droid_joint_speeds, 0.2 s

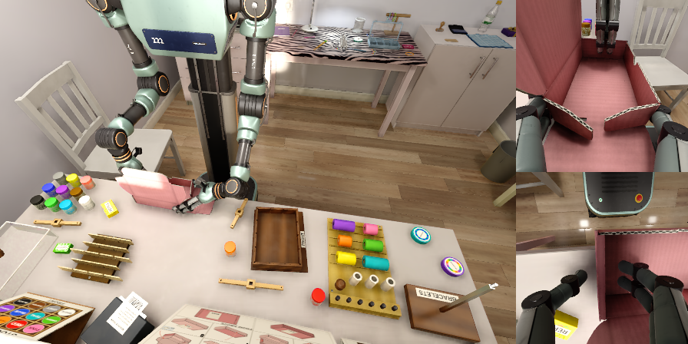R joints -11 -8 102 -2 -92 -91, 359 -175 43, 0 10 -100, 1 100 10, 40, tips 0 -28 146, 12 29 147, -12 28 147. L joints 1 -2 61 65 -79 -26, 367 3 24, -3 -91 -41, -100 3 0, 117, tips 0 66 147, 12 -70 148, -12 -67 148. Torso joints 804. Base. Camera 905 373 817, -66 -10 -74, -16 99 1

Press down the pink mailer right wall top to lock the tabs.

[0.00, 0.25, 0.32, 0.44, -0.31, 0.09, 0.74, 0.000, 0.005, -0.003, 0.000, 0.000, 0.000, 0.000, -0.002, -0.005, 0.01, 0.00, -0.01, 0.00, 0.00, 0.00, 0.19, 0.000, 0.000, 0.000, 0.000, 0.000, 0.000, 0.000, 0.000, 0.000, 0.000, 0.000, 0.000, 0.00]
